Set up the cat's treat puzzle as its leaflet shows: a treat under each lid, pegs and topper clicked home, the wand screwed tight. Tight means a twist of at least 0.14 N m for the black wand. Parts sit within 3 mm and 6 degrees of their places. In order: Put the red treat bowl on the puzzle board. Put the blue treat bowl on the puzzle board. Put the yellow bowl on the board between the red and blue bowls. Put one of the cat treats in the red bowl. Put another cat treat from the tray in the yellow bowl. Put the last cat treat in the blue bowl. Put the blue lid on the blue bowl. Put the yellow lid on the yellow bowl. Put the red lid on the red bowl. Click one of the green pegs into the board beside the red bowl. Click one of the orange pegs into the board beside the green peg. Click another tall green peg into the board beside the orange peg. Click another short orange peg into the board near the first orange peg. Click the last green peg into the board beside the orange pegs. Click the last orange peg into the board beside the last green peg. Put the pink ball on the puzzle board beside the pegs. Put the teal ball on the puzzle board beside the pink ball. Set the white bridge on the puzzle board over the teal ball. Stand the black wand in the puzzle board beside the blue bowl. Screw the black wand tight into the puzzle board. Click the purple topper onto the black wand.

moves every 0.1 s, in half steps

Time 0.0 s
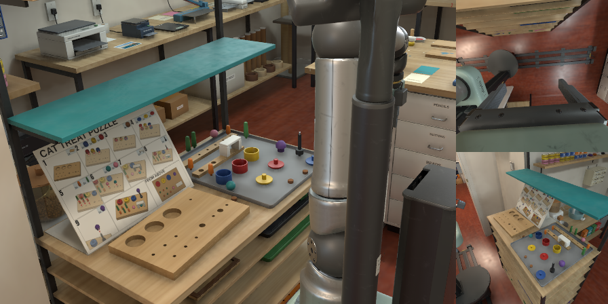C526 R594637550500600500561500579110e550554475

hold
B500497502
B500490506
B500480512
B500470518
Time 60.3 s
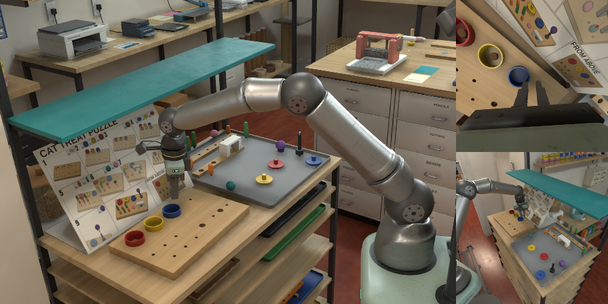C526 R457687574491599506485492599016e541601535

R516510553500536506516
R512512551500536506500
R510514550500536506500
R508516546498536506500
R506516546498536508500
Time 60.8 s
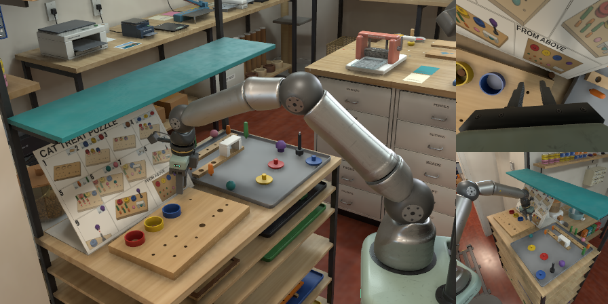C526 R460691588488599509521493598032e541602539

R502514544498536508500
R500514538498536506500
R498512536498536508500
R499510530498534508500
R499506524498528506500
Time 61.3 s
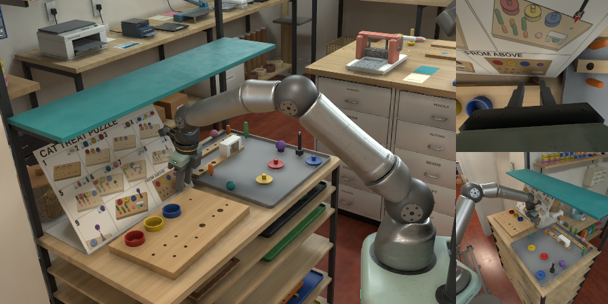C526 R460694598485598511553498585032e538605542

R499504518500520504500
R500502510500510502500
hold
hold
R500500500500500500500
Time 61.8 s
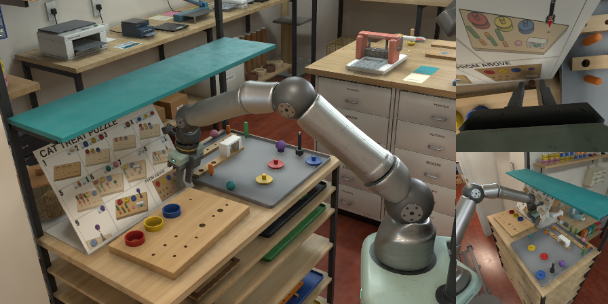C526 R460695601484598512561500580032e538606542

R500502500498500498500
R500510498490500490500
R500516498483500479500
R500518500483500477500
R500518500487500483500
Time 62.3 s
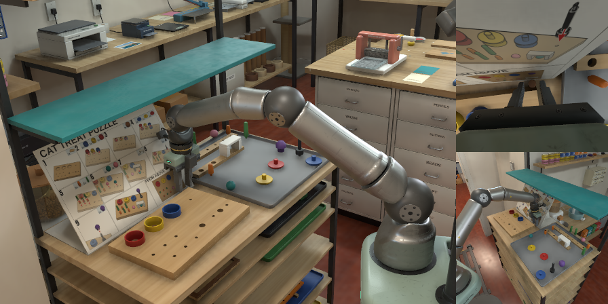C526 R460698600498600502561500579032e532614547

R502512498
R504508496498500498500
R506502494
R506502496
hold
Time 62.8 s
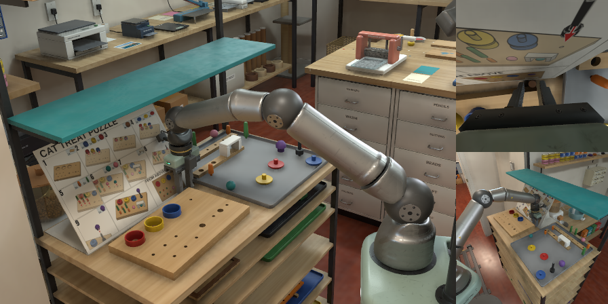C526 R461699600499600500561500579032e531615548

R508502494
R508502492
R508502492
hold
hold
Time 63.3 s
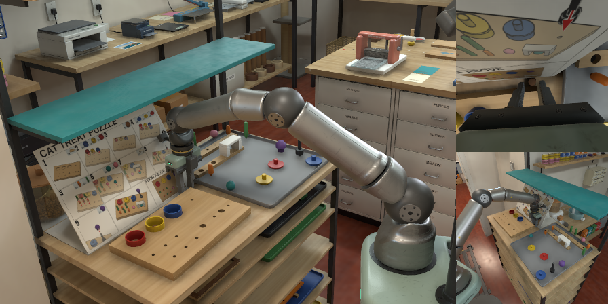C526 R462699599499600500561500579032e532614548

R500504498
R498504500
R498502500
hold
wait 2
R500508502
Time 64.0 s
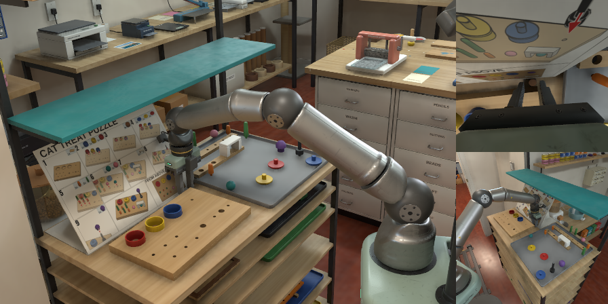C526 R461700599500600500561500579032e532615548

R500516504
R500516502
R500512500
hold
hold
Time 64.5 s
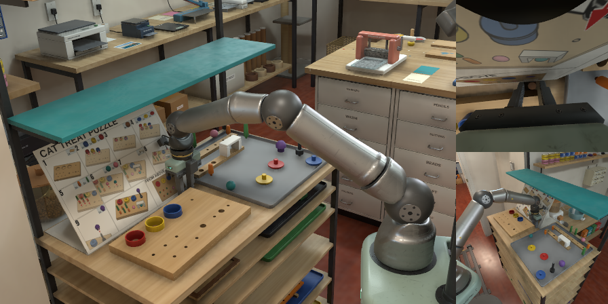C526 R461703600500600500561500579032e531616549

R500500500500500500496
hold
R500500500500500498496
hold
R500500500500500500496
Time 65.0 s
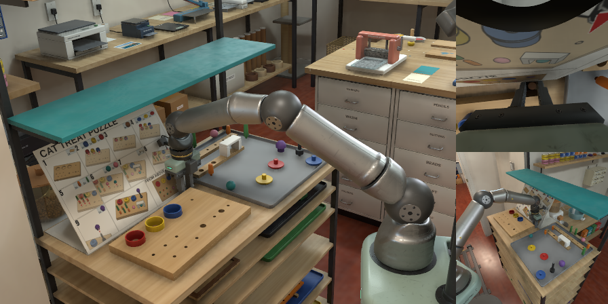C526 R461703600501600500561500579024e531617549

hold
R500500500500500500496
hold
R500500500500500500496
hold
R500498500
R500490500
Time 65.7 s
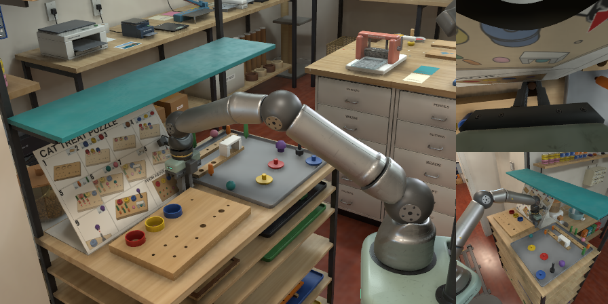C526 R461703600500600500561500579017e531617549

R500480500502500502500
R500474502506500506500
R498474502508500510500
R498484500506500508500e509482482
hold
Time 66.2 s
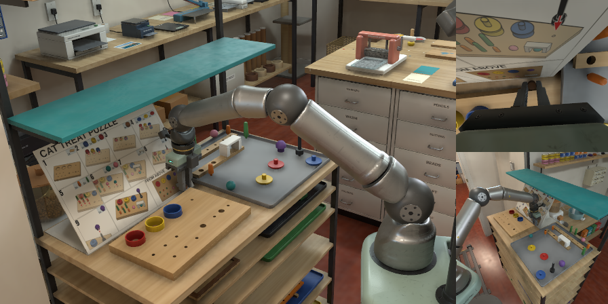C526 R461697600495600504561500579017e533612546

R500500500
hold
hold
hold
R500490498508500510500
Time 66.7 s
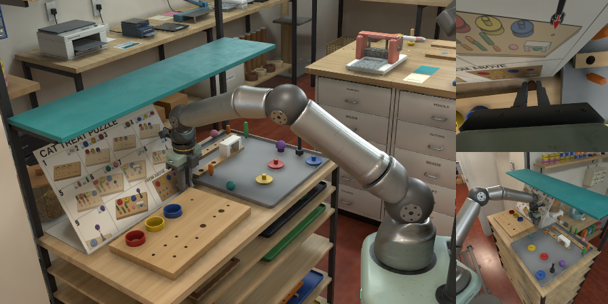C526 R461697600494600505561500579017e533612545

R500480494517500521500
R507474482517500523500
R507476470513500519500
R506476450506500506500
R503478430498500496500
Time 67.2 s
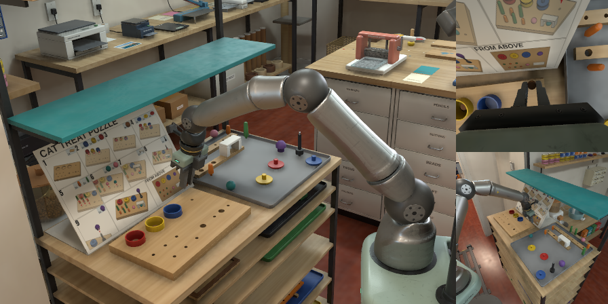C526 R462690591480597515561500579017e543600535

R496484418491500486500
R488486411485500479500
R478494413485500479500
R474500421485500481500
R475506439487500485500
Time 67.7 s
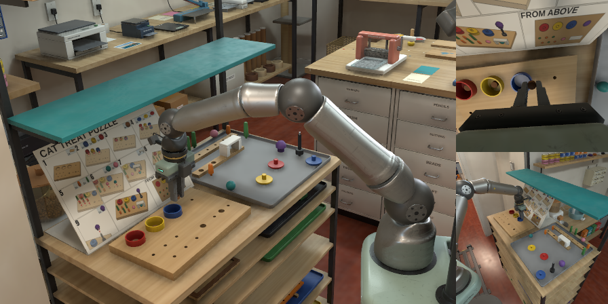C526 R458688568496600503561500579017e539603529

R480512461490500490500
R487512479494500494500
R492510492
R496506498
hold
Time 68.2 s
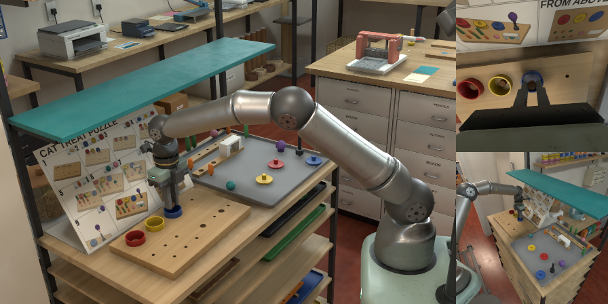C526 R455691564500600500561500579017e535608529

R500500500
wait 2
R500506500
R502514500
R502522500
R500526498
R500528498
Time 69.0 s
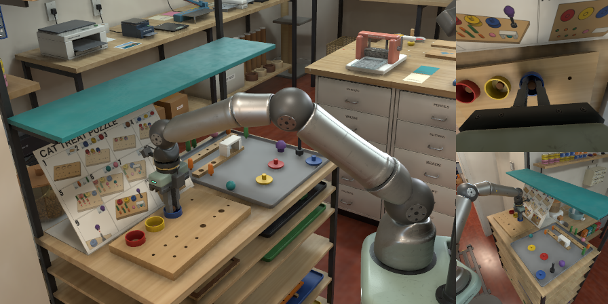C526 R455695564500600500561500579017e534608529

R502524498
R502516498
R500510500
hold
R500502500500500500514
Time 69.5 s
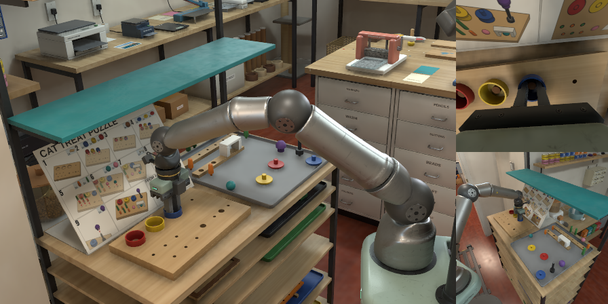C526 R456699564500600500561500579017e533609529

R500500500500500500503
hold
R500498500
R498494502
R498488502
R500484502
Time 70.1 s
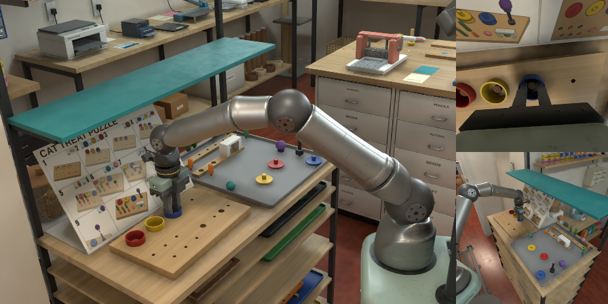C526 R455697564500600500561500579020e533609529

R500488500
hold
hold
R500490500500500500496
R500478500
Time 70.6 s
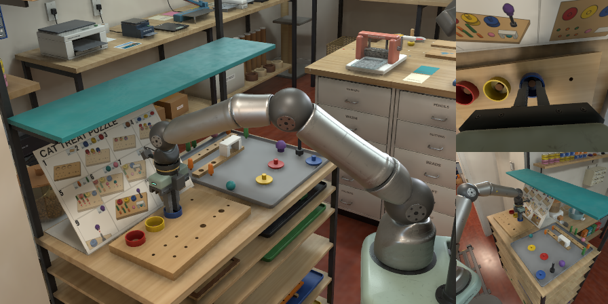C526 R455695564500600500561500579016e534608529

R500468500
R502464500e506492492
R518472503
R534486508502500502500
R545494518
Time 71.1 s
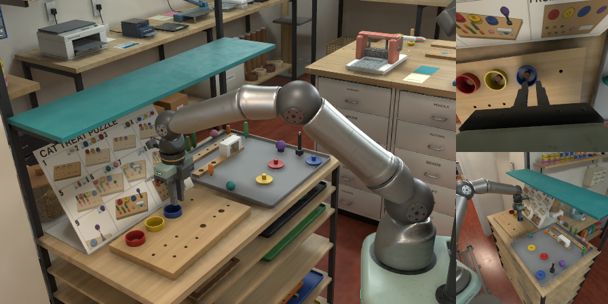C526 R460688565499600501561500579016e538604528

R551494522502500502500
R559496533502500502500
R564496539502500502500
R568498543502500502500
R572498547502500502500
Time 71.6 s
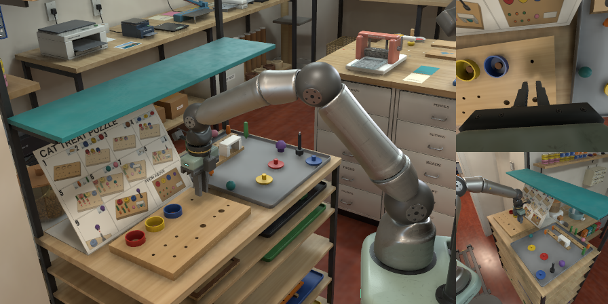C526 R478687575497600502561500579016e549594530

R578498554502500502500
R582500556502500502500
R584500558502502502500
R585500560502500502500
R587500562504500502500
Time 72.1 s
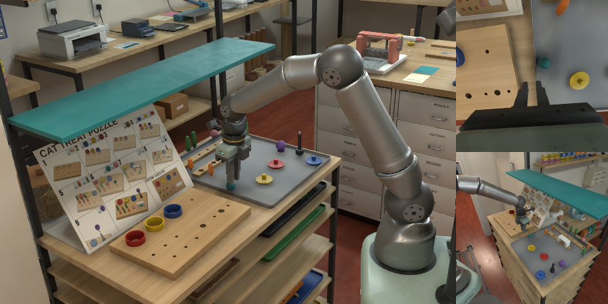C526 R501687591494600504561501579016e562587535

R589502564
R587502562502500500500
R587504562502500502500
R587504562
R587504562502500502500
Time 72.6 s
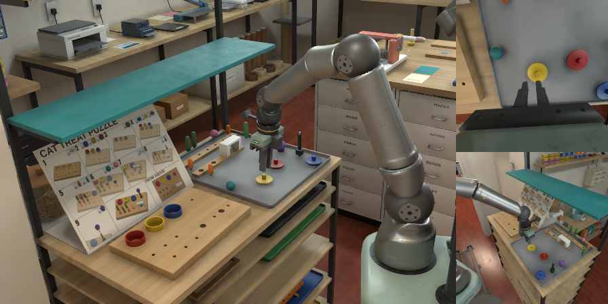C526 R525688609492599506561500579016e573583541

R585504562504500502500
R583504560502500502514
R580506558502500502500
R578508556
R572506553504500502500
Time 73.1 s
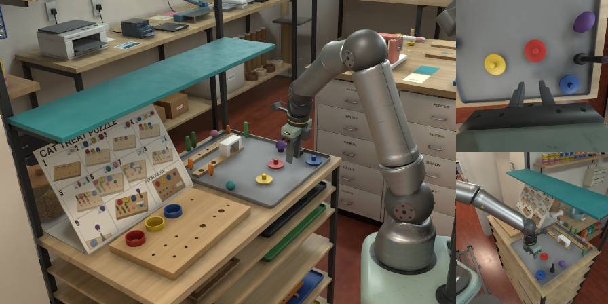C526 R547690625489599508561500579030e578582548

R564506551
R560508545502500502500
R552510540502500502500e499508524
R545508534502502502500e497508520
R535508528502500502500e501506520
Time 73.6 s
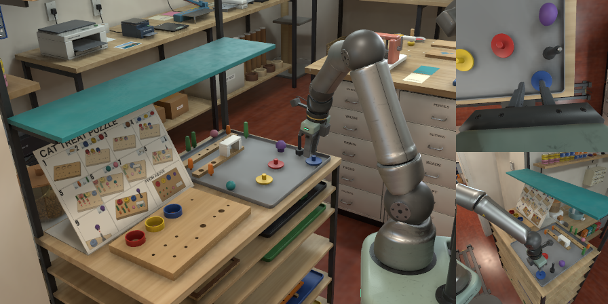C526 R562692636487599510561500579030e579584555

R529510523502500502500e501504518
R519508517
R510504508
hold
hold
hold
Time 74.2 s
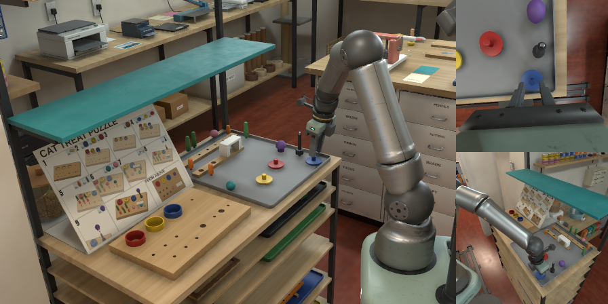C526 R565693639486598511561500579030e579585558

R496514502
R494524504
R496524504
R498516502
R498510502
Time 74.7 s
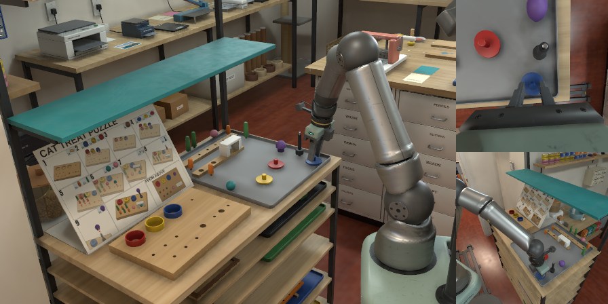C526 R564698640486598510561500579030e577587561

R498506502
hold
hold
R500500500500500500470
hold
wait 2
